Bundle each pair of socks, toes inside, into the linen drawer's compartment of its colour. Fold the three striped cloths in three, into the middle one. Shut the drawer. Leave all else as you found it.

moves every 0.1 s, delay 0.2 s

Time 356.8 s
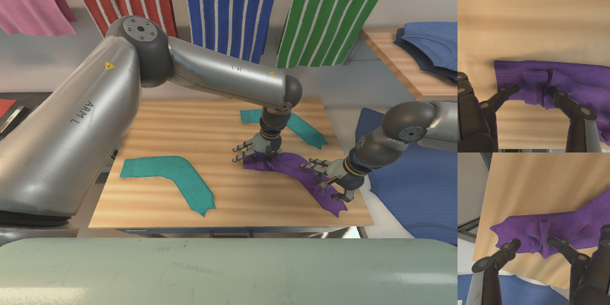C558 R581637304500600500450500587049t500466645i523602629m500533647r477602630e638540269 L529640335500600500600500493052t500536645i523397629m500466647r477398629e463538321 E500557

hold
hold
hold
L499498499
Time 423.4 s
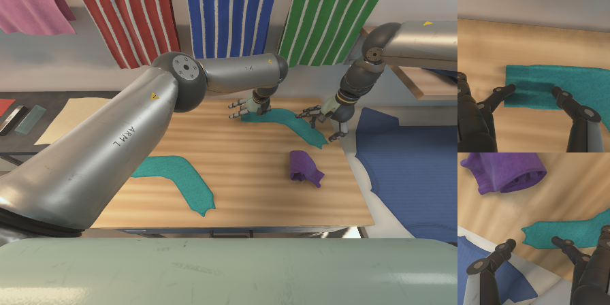C558 R585624354500600500437500578060t500460645i523603629m500538647r477602629e619524294 L526639394497592540600502503060t500540645i523397629m500462646r477399630e476548317 E500557

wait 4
L498500498
L498502498
L498503498
L499502498
L499502499
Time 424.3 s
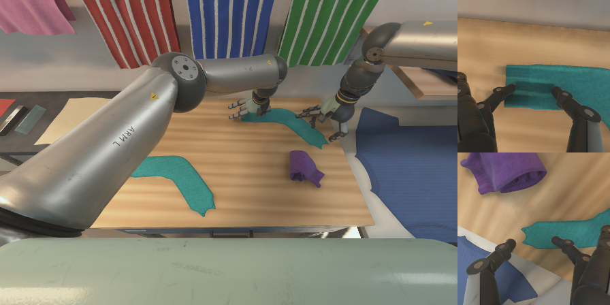C558 R585624354500600500437500578060t500460645i523603629m500538647r477602629e619524294 L526639394497592540600502503060t500540645i523397629m500462646r477399630e476549317 E500557

L499502499
L499502498
L498502498e502509499
L498502498
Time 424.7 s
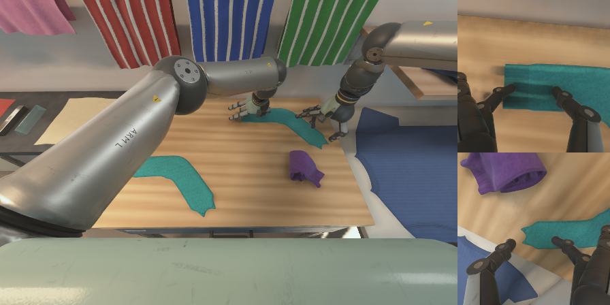C558 R585624354500600500437500578060t500460645i523603629m500538647r477602629e619524294 L526641394497592540600502503060t500540645i523397629m500462646r477399630e476550317 E500557

hold
hold
hold
Lt500498500m500502500
